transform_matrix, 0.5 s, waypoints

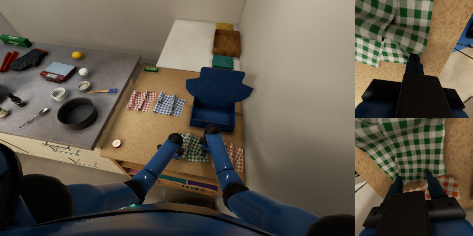R 493 -117 40, 0 0 -100, 97 -26 0, 60. L 439 59 13, 0 0 -100, -100 9 0, 1. Base. Head 7 56. Camera 99 9 944, 55 7 -83, 12 -99 0
right matrix: 0.255 0.967 -0.003 0.493 0.967 -0.255 -0.001 -0.117 -0.002 -0.002 -1.000 0.040; gripper: 0.060
left matrix: -0.091 -0.996 0.004 0.439 -0.996 0.091 0.000 0.059 0.000 -0.004 -1.000 0.013; gripper: 0.001
base: 0.000 0.000 0.000
head: 0.120 0.979

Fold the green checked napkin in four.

right matrix: 0.256 0.967 -0.002 0.493 0.967 -0.256 -0.001 -0.116 -0.002 -0.002 -1.000 0.035
left matrix: -0.091 -0.996 0.003 0.439 -0.996 0.091 -0.001 0.059 0.000 -0.004 -1.000 0.010
